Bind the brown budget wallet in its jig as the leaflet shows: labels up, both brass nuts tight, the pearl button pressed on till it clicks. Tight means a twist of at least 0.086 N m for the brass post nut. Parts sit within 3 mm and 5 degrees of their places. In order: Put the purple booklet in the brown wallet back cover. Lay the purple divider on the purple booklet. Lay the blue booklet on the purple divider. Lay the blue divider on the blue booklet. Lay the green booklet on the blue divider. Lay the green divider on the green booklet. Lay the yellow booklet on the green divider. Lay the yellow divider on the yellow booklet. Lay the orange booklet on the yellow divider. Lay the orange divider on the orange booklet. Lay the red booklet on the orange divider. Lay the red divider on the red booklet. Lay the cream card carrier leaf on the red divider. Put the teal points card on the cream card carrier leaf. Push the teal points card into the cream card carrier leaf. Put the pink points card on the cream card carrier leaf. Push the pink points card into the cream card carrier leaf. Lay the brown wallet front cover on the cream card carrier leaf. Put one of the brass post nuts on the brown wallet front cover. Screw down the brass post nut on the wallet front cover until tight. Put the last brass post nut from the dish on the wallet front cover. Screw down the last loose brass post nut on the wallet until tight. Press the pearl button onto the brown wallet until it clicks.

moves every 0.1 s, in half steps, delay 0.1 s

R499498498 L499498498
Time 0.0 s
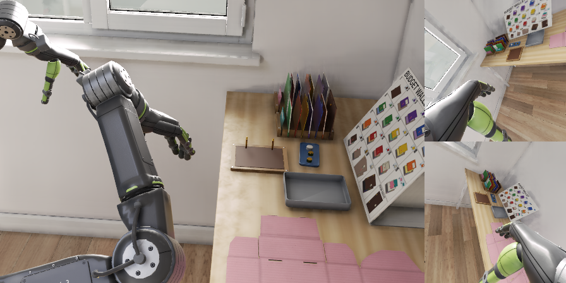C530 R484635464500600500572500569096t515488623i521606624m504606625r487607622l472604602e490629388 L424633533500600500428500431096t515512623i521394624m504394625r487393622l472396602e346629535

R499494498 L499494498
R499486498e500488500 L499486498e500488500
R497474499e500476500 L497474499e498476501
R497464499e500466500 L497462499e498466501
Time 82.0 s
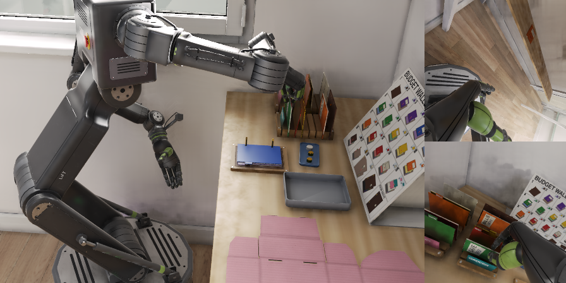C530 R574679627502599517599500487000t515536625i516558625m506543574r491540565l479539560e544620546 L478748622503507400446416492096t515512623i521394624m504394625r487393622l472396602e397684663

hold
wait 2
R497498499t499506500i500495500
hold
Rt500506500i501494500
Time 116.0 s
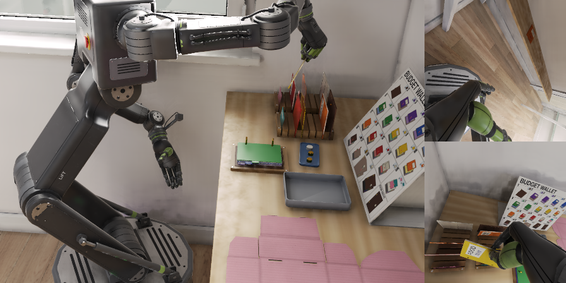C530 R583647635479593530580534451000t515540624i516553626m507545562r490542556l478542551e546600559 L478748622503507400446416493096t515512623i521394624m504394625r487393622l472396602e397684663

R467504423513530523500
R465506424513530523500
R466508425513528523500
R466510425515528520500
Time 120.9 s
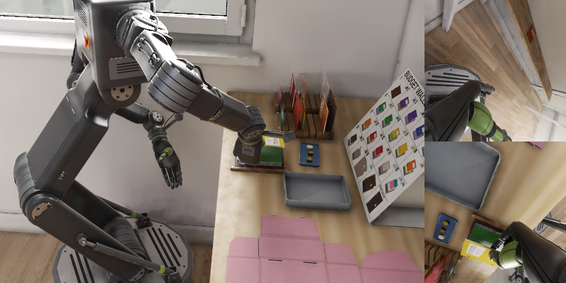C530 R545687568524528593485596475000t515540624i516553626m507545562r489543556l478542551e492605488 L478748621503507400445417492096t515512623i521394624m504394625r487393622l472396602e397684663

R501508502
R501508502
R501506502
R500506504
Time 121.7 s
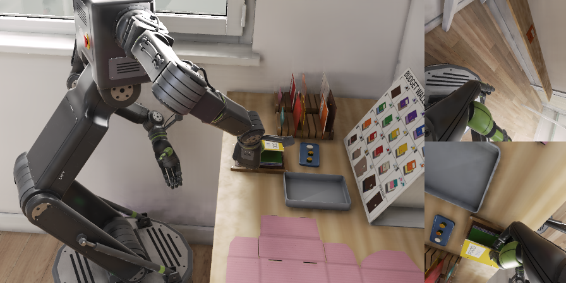C530 R545690568524528593485596475000t515540624i516553626m507545562r489543556l478542551e494606489 L478748621503507400445417492096t515512623i521394624m504394625r487393622l472396602e397684663

hold
hold
R501506504498500501500
R501514504
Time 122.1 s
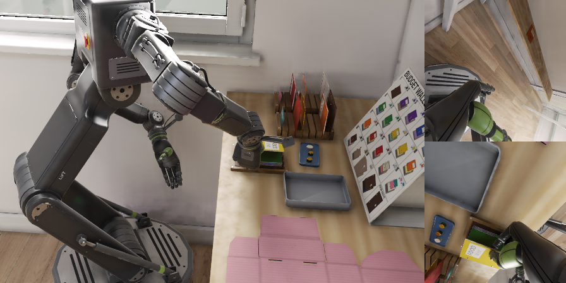C530 R545691568524528593484596475000t515540624i516553626m507545562r489543556l478542551e495606489 L478748621503507400445417492096t515512623i521394624m504394625r487393622l472396602e397684663

R500518504
R500516504
R501510504498500501500
Rt503511497
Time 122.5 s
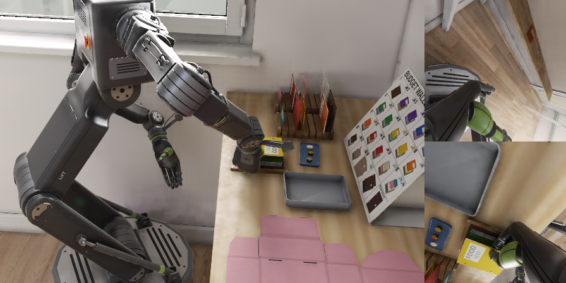C530 R545694568524529593484595475000t515541623i516553626m507545562r489543556l478542551e496607489 L478748621503507400445417492096t515512623i521394624m504394625r487393622l472396602e397684663

hold
hold
R499498503494500500500t501506498i501493498
R499498503487500501500t500500499i500499500
R500498500477500501500t500498500i500502500
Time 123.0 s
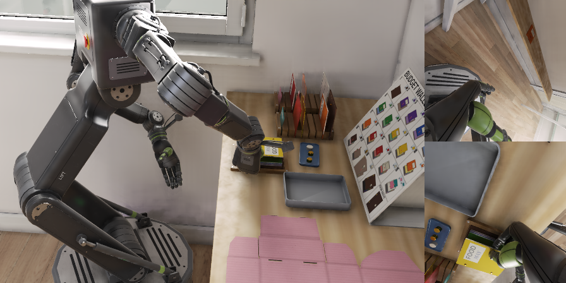C530 R545694568524530592484595473000t515541624i516554626m507545562r489543556l478542551e497607490 L478748621503507400445417492096t515512623i521394624m504394625r487393622l472396602e397684663

R500496496468500502500t500497500i500502500
R500494489464500502500i500502499
R500488485461500500500i500502499
R502478484463498500500i499503499
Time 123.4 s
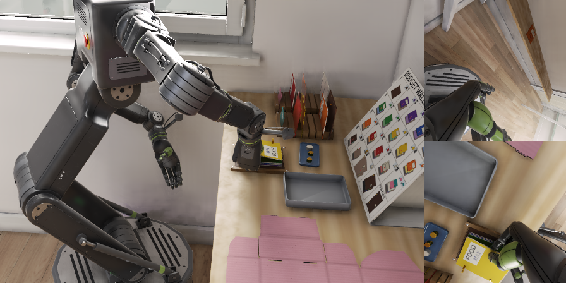C530 R545694566523549584483587454000t515536624i516554626m507545562r489543556l478542551e498607490 L478748622503507400445417492096t515512623i521394624m504394625r487393622l472396602e397684663

R504466488467492498500t500501499i499505499
R505452496474484493500t500501500m500499504r500499502l500499501
R507442508478476489500r500498506l501498505
R511438517482470488500t500500501m500499508r500499504l500498503
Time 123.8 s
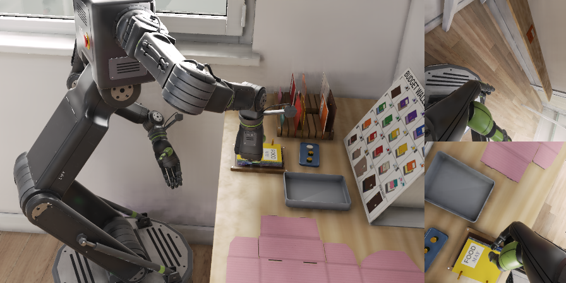C530 R546687563519569570491572432000t515537624i516557625m507544564r490542557l478542551e499607490 L478748621503507400445417492096t515512623i521394624m504394625r487393622l472396602e397684663

R515436526484468487500t500499501i500500501m500500505r500499507l501498505
R520440535486468486500t500499500l500500503
R523446542486468486500i500499500m499500502r500499505
R528454547486466486500m499500502l501500502
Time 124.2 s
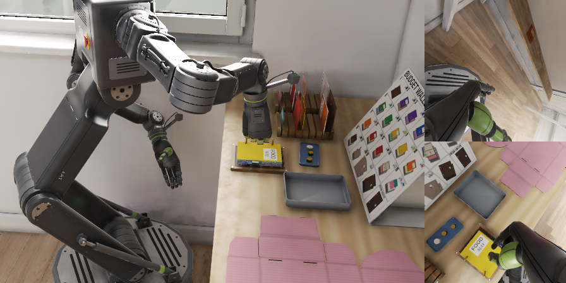C530 R548675567511575566512564425000t515537625i516558626m507544570r490540563l478539557e502608492 L478748621503507400445417492096t515512623i521394624m504394625r487393622l472396602e397684663

R531458550486466486500m500500502l501500502
R533464556486468486500m500500502
R535470559486468486500m500500502l500500501e564504547
R535476561484468487500l500499501
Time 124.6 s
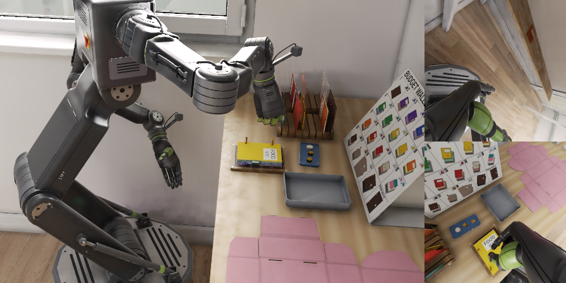C530 R555666577503581559538554424000t515536624i516557625m506544572r490540566l479540559e514611499 L478748621503507400445417492096t515512623i521394624m504394625r487393622l472396602e397684663

R537480559483468485500m500500501
R535486561486468486500
R536490563486468486500
R536494563486468486500
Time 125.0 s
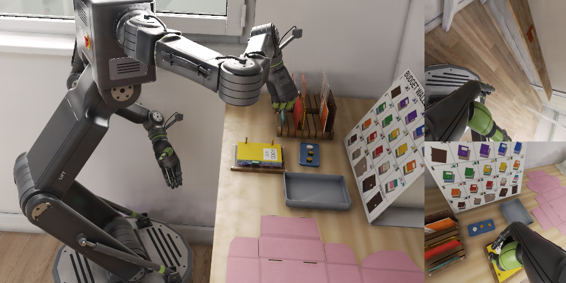C530 R563663590498587549560540431000t515536624i516557625m506544574r490540566l478539560e527611511 L478748622503507400446416492096t515512623i521394624m504394625r487393622l472396602e397684663

R536496563486466486500
R535500561485466484500
R534504562485468484500
R534506562488468486500
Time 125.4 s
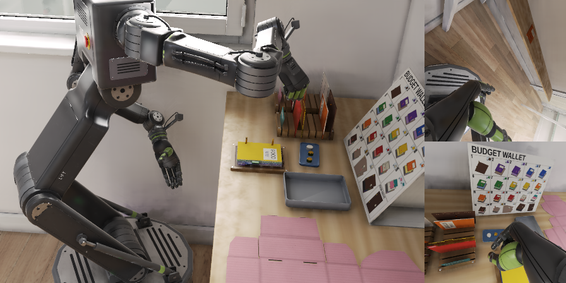C530 R572663604496593537582524447000t515536624i516557625m506544574r490540566l478539560e538612527 L478748622503507400446416492096t515512623i521394624m504394625r487393622l472396602e397684663

R533508560488468486500
R533514560486468486500
R530516559486468486500
R529520555486470486500
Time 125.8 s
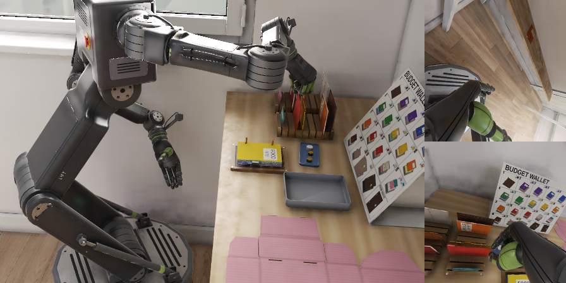C530 R579665615497596527593513465000t515536624i516557625m506544574r490540566l478539560e542613536 L478748622503507400446416492096t515512623i521394624m504394625r487393622l472396602e397684663

R526520550488472486500
R519518537491478489500
R512512523495486493500
R504504511499494496500
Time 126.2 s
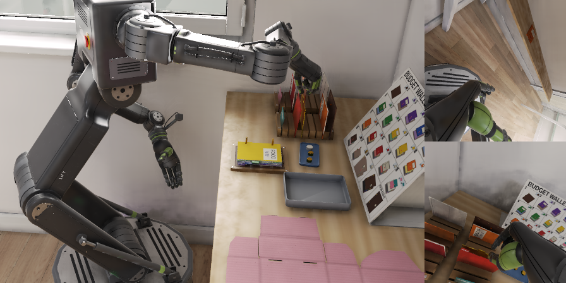C530 R585670625501598518599502484000t515536624i516557625m506544574r490540566l478539560e544614546 L478748622503507400446416492096t515512623i521394624m504394625r487393622l472396602e397684663

hold
hold
R497498499500500500500
hold
hold
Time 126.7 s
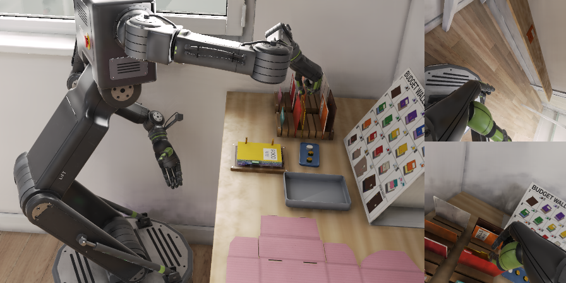C530 R586671627502599517599500487000t515536624i516557625m506544574r490540566l478539560e545615547 L478748622503507400446416492096t515512623i521394624m504394625r487393622l472396602e397684663

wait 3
R496496500
hold
hold
R497498499
hold
R498500501
R500508500
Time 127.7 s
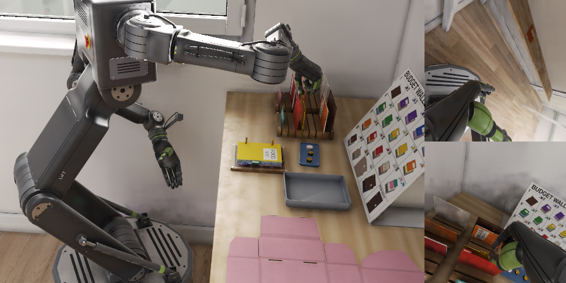C530 R586671626502599517599500487000t515536624i516557625m506544574r490540566l478539560e544615547 L478748622503507400446416492096t515512623i521394624m504394625r487393622l472396602e397684663

R500518500
R501526497
R499528498
R496524500
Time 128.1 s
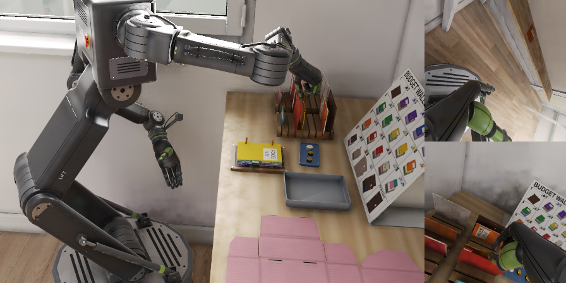C530 R586674626502599517599500487000t515536624i516557625m506544574r490540566l478539560e544616547 L478748622503507400446416492096t515512623i521394624m504394625r487393622l472396602e397684663

R494518500
R494514500
R492510501
hold
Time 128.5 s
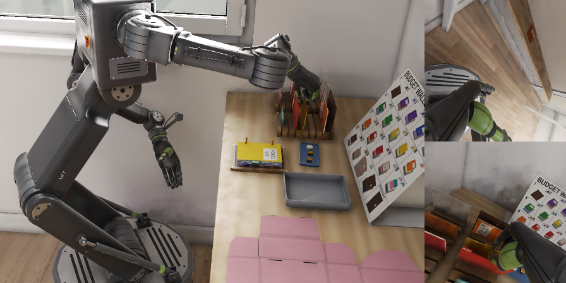C530 R585680626502599517599500487000t515536624i516557625m506544574r490540566l478539560e544619547 L478748622503507400446416492096t515512623i521394624m504394625r487393622l472396602e397684663

hold
hold
Rt500504500i501495500
hold
Rt500504500i501495500
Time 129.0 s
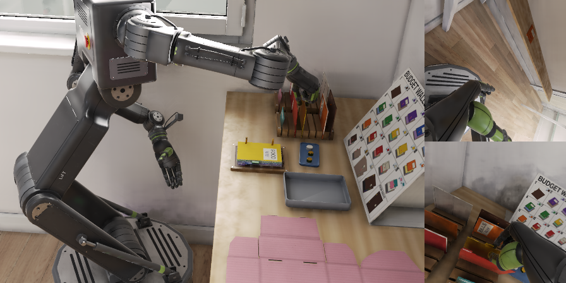C530 R585680626502599517599500487000t515538624i516555626m506544574r490540566l478539560e544619547 L478748622503507400446416492096t515512623i521394624m504394625r487393622l472396602e397684663

Rt500504500i500496499
Rt500502499
Rt501507497i501492497m500500498r500501498l501501498
R498496501t501511496i502489496m500500497r500500497
R498488501m500500497l501500497
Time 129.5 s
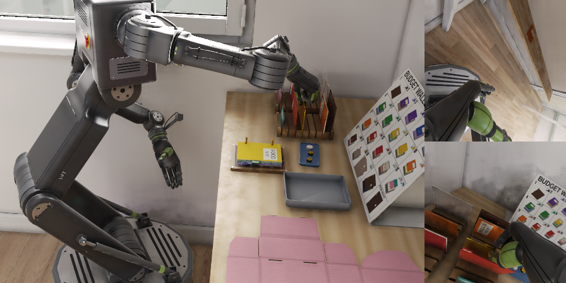C530 R585680626502599517599500487000t515540624i516553626m506544574r490540566l479539559e544619547 L478748622503507400446416492096t515512623i521394624m504394625r487393622l472396602e397684663

R498476501m500500497r500500497l501500497
R497460499i502489496m500500497r500500497
R497444499m500500497r500500497l500500498
R497428499m500500497r500500497l500500498
